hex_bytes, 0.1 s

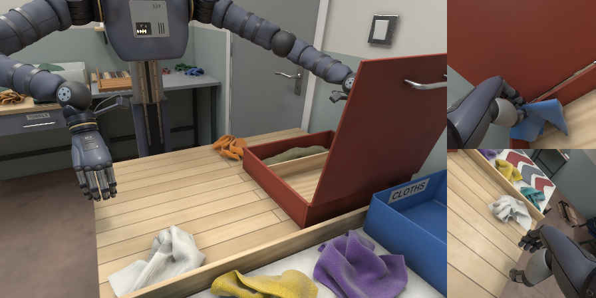R -281 390 550, -3 100 7, 53 8 -85, 48, tips 15 15 124, 21 78 125, 4 78 125, -12 79 122, -28 81 109. L 455 364 681, 12 96 -26, -40 29 87, 0, tips 14 -37 125, 21 -51 126, 4 -52 126, -12 -47 121, -27 -49 109. Base. Camera 1304, 0 46 89, 100 -1 0

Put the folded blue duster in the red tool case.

8008008008008008007F180080080080080080080080080080080080080080080080284981F7F1801800FFF800800800800800800800800800800800800800800800800800800
